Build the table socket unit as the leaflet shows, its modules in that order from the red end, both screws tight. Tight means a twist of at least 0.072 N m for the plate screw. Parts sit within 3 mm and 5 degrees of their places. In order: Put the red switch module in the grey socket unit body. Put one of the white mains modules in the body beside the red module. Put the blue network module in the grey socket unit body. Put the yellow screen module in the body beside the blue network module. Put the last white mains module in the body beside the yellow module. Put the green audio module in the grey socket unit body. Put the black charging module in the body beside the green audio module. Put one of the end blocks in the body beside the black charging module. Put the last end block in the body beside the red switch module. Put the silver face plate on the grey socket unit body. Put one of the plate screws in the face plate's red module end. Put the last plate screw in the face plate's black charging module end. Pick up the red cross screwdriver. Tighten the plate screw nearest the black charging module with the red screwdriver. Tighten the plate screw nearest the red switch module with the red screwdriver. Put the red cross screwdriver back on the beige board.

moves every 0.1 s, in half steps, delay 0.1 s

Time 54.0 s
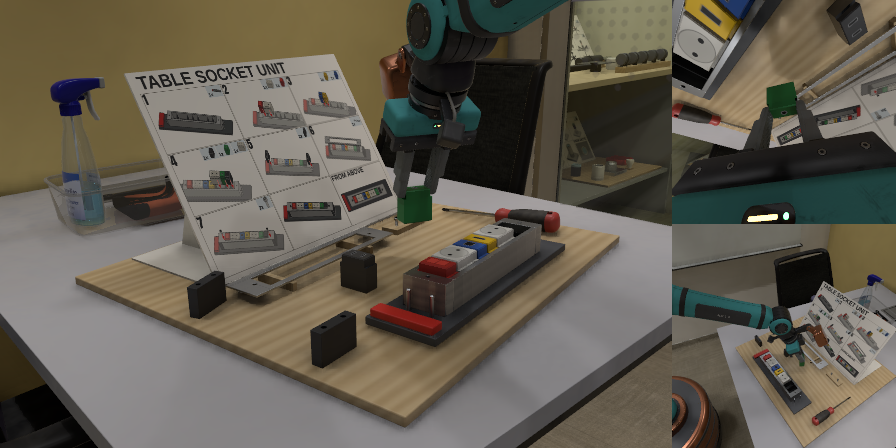C518 R525557459487592538405500468034

R569484485500566500500
R569496485500568500500
R570498483500568500500
R570498483499568498500
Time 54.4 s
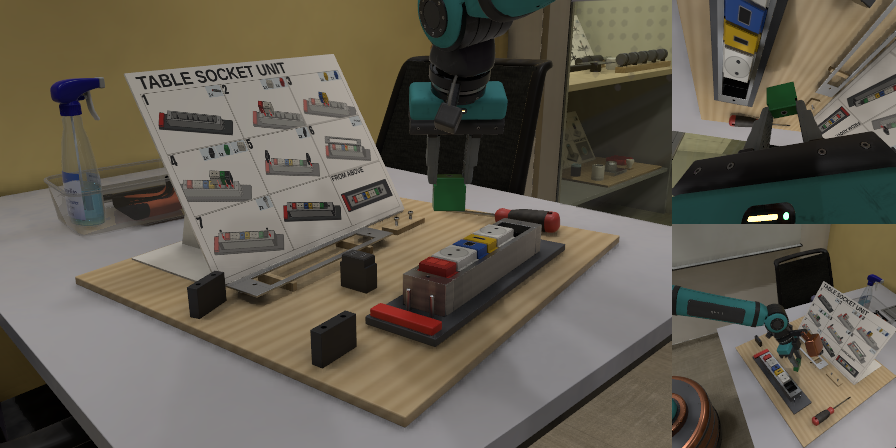C518 R537552457503592539401499511034

R570498481499568498500
R568502482501568498500
R564506481501562498500
R546522486501546496500
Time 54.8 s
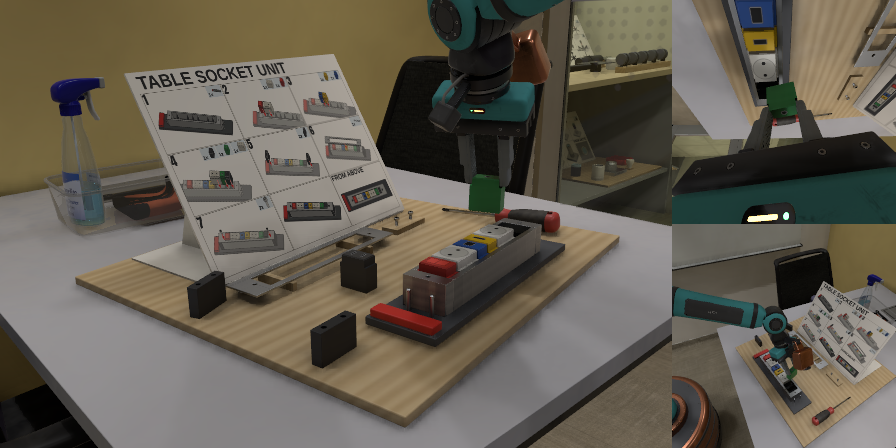C518 R549552454519592535414499550034

R526534491501526498500
R509532497
hold
hold
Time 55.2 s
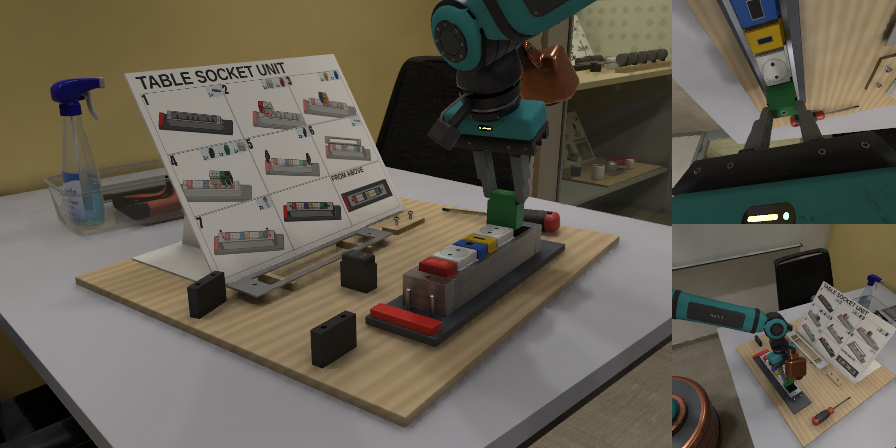C518 R554558453525592531423499563034

hold
R501504498
R501512498501500498500
R501518498
R501516498
